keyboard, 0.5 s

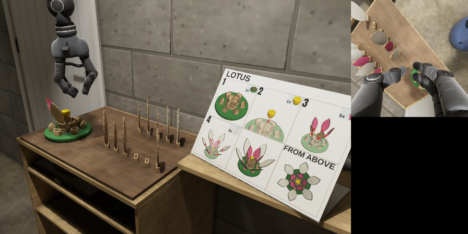R -320 278 915, 8 100 4, -99 8 -13, 14, tips 0 -19 177, 15 17 178, -15 18 178. Base. Camera 511, 0 38 93, 100 -1 0

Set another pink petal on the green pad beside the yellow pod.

> d103 f33 s50 i11 q4 j8
